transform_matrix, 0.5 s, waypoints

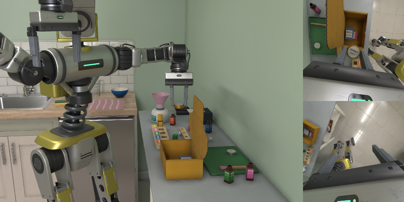R 301 -268 1276, 0 0 -100, 0 -100 0, 110. L 337 247 1060, 20 -27 -94, -81 -58 -1, 40. Base. Camera 994 -730 1366, -61 75 -25, 77 63 0
right matrix: 1.000 0.000 0.000 0.301 0.000 -1.000 -0.001 -0.268 0.000 0.001 -1.000 1.276; gripper: 0.110
left matrix: 0.547 -0.812 0.205 0.337 -0.766 -0.584 -0.270 0.247 0.339 -0.009 -0.941 1.060; gripper: 0.040
base: 0.000 0.000 0.000

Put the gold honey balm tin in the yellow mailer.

right matrix: 1.000 0.000 0.000 0.302 0.000 -1.000 0.000 -0.268 0.000 0.000 -1.000 1.276
left matrix: 0.808 -0.509 0.297 0.391 -0.478 -0.861 -0.175 0.151 0.345 -0.001 -0.939 0.966; gripper: 0.036
